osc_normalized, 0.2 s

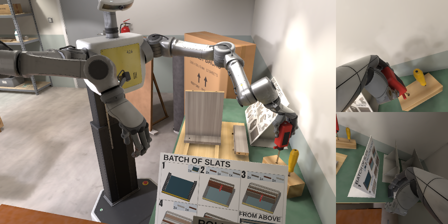R 649 -293 1108, -17 0 -99, 97 17 -17, 39, tips 14 23 134, 24 79 135, 7 78 135, -12 79 131. L 830 318 958, 4 -3 -100, -51 -86 1, 35, tips 14 -24 134, 25 -75 135, 7 -75 135, -10 -64 129. Base. Camera 1162 -593 1509, -68 58 -45, 66 75 -3

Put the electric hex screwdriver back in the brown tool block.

[0.000, 0.000, 0.000, 0.000, 0.000, 0.000, 0.24, 0.000, 0.000, 0.000, 0.000, 0.000, 0.000, 0.000, 0.000, 0.000, 0.000, 0.000, 0.000, 0.001, 0.002, -0.002, 0.000, 0.000, 0.000, 0.61, 0.000, 0.000, 0.000, 0.000, 0.000, 0.000, 0.000, 0.000, 0.000, 0.000, 0.000, 0.000, 0.000, 0.000, 0.000]
